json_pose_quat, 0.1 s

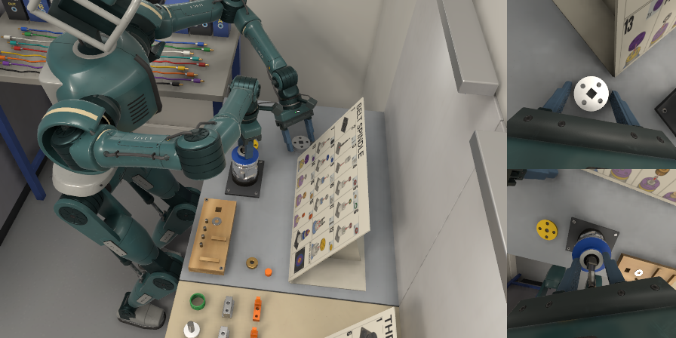R 387 -4 129, 0 0 -100, 50 -86 0, 41. L 540 147 18, 32 -38 -87, -76 -65 0, 71. Base. Camera 517 -911 1103, -8 65 -76, 99 13 1
{"right": {"position": [0.387, -0.004, 0.129], "rotation": [0.002, 0.966, 0.260, -0.002], "gripper": 0.041}, "left": {"position": [0.540, 0.147, 0.018], "rotation": [0.106, 0.877, -0.406, 0.233], "gripper": 0.071}, "base": [0.000, 0.000, 0.000]}

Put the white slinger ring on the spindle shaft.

{"right": {"position": [0.387, -0.004, 0.127], "gripper": 0.052}, "left": {"gripper": 0.046}}
